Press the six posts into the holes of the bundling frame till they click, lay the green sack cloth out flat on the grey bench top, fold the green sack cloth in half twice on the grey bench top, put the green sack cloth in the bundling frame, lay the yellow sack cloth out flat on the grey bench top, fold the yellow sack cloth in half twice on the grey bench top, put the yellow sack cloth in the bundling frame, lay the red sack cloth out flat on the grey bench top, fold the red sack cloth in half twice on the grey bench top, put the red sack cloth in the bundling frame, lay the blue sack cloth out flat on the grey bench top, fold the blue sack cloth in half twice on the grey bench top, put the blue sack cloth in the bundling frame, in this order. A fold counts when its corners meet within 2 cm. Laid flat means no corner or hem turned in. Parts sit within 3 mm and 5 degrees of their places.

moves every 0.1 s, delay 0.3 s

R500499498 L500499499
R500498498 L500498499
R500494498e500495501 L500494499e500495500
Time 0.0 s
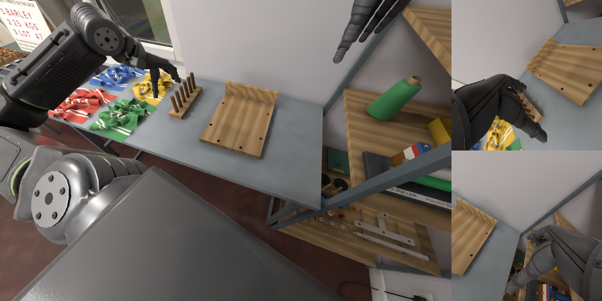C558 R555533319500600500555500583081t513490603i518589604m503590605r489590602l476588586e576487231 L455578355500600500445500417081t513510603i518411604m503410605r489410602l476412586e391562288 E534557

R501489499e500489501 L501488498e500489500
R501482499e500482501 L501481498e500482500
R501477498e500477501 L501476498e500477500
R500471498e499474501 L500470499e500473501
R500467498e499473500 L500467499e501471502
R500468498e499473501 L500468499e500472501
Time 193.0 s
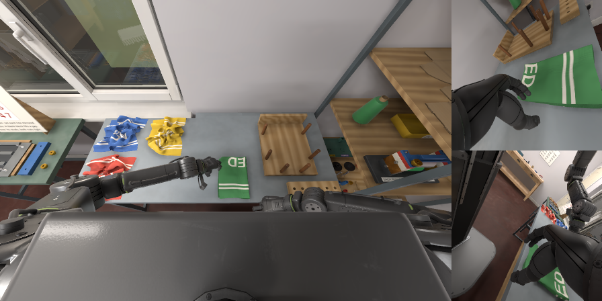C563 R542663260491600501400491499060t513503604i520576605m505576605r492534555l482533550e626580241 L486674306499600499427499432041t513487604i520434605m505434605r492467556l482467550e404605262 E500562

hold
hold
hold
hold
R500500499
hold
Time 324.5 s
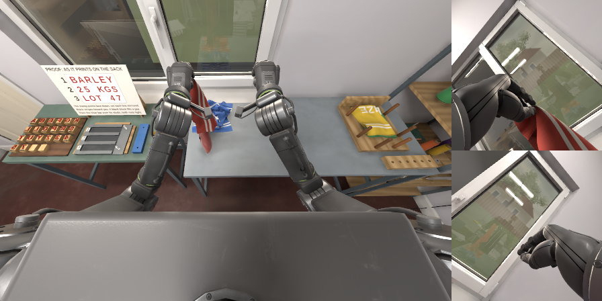C563 R527579351499562578499422562000t513539602i521543606m504541605r491534551l482534546e572619265 L475579350499562579500579438000t513471605i520459605m503461605r492464547l482465543e436621261 E500562

hold
hold
hold
hold
hold
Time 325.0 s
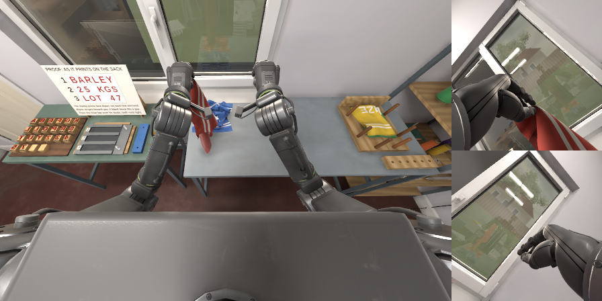C563 R527579351499562578499422562000t512539602i521543606m503541605r491534551l482534546e572619265 L475579350499562579500579438000t513471605i520459605m503461605r492464547l482465543e436621261 E500562

Ri499498499
hold
hold
hold
hold
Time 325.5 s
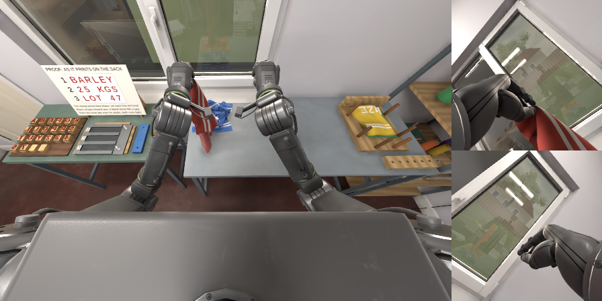C563 R527579351499562578499422562000t512539602i521542605m503541605r491534551l482534546e572619265 L475579350499562579500579438000t513471605i520459605m503461605r492464547l482465543e436621261 E500562

hold
hold
hold
hold
B501498500
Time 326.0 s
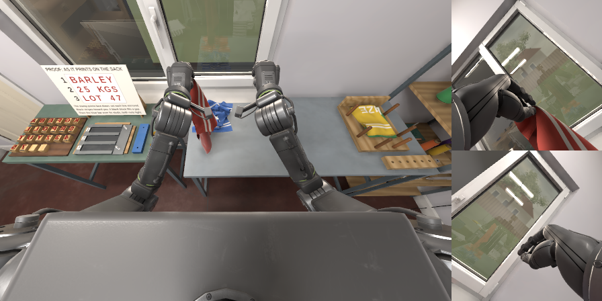C563 R527579351499562578499422562000t512539602i521542605m503541605r491534551l482534546e572619265 L475579350499562579500579438000t513471605i520459605m503461605r492464547l482465543e436621261 E500562

B502492500
B503485500
B505477500
B507470500
B509463501
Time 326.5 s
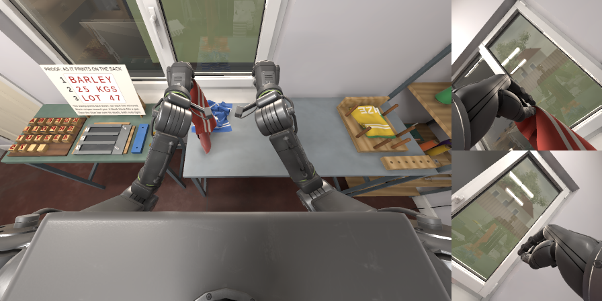C563 R527579351499562578499422562000t512539602i521542605m503541605r491534551l482534546e572619265 L475579350499562579501579438000t513471605i520459605m503461605r492464547l482465543e437621261 E500562

B510457501
Rm501500500 B512451501
B513446501
B514442501
B514438500
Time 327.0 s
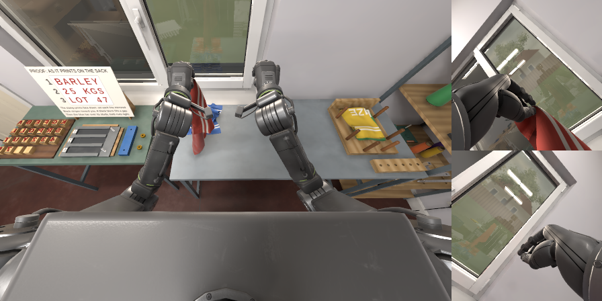C563 R527579351499562578499422562000t512539602i521542605m503541605r491534551l482534546e573619265 L475579350499562579501579438000t513471605i520459605m503461605r492464547l482465543e437621261 E500562

B515434500
B516432501
B517430501
Rm499500500 B517429501
B517430501
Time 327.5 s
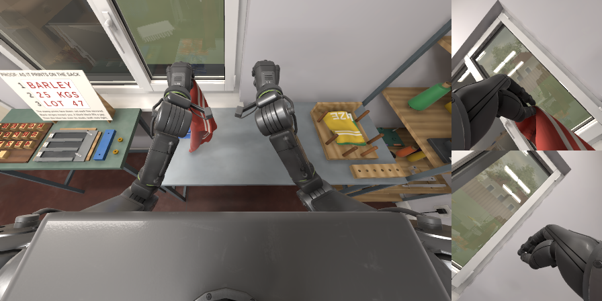C563 R527579351499562578499422562000t513539602i521542605m504541605r491534551l482534546e572619265 L475579350499562579500579438000t513471605i520459605m503461605r492464547l482465543e436621261 E500562

B516431501
B516432501
B516434501
B515437501
B514441500
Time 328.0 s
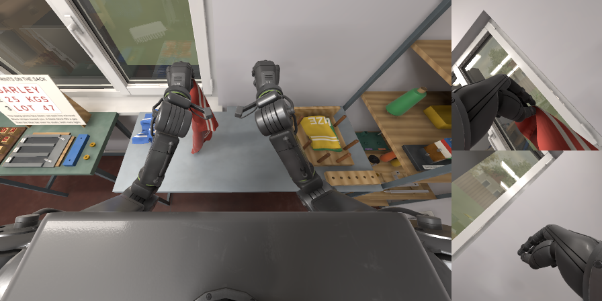C563 R527579351499562578499422562000t512539602i521542605m503541605r491534551l482534546e572619265 L475579350499562579500579438000t513471605i520459605m503461605r492464547l482465543e436621261 E500562

B513446500
B511451501
Rt500499500 B510457501
B509463500
B507470500
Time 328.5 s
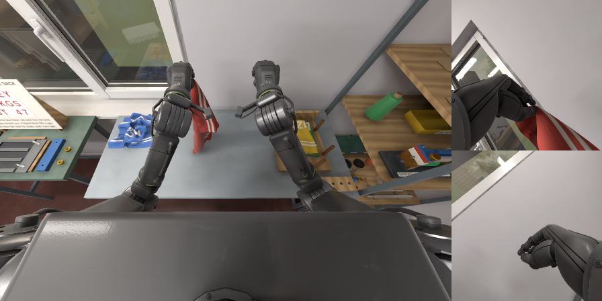C563 R526579351499562578499422562000t512539602i521542605m503541605r491534551l482534546e571619264 L475579350499562579500579438000t513471605i520459605m503461605r492464547l482465543e435621260 E500562

B505477501
Rm501500500 B504484501
B502491500
hold
hold
